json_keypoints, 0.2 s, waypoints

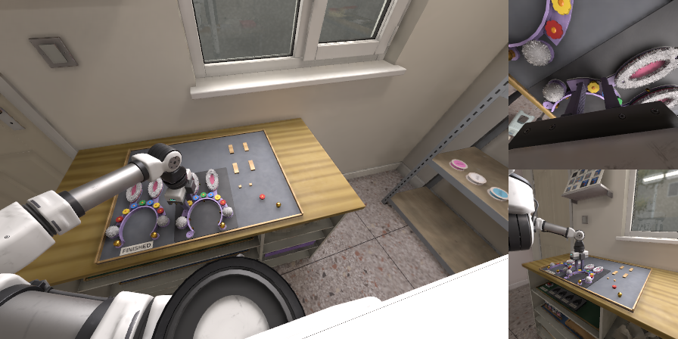R 632 119 32, 0 0 -100, 95 -30 0, 29. Base. Camera 245 -20 596, 63 -17 -75, -26 -96 0
{"arm": {"points": [632.8, 118.9, 151.5, 608.9, 126.9, 31.6, 656.0, 111.8, 31.4]}, "base": [0.0, 0.0, 0.000]}

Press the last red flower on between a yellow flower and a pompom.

{"arm": {"points": [631.7, 112.7, 173.7, 609.6, 119.9, 53.7, 653.1, 106.4, 53.6]}}
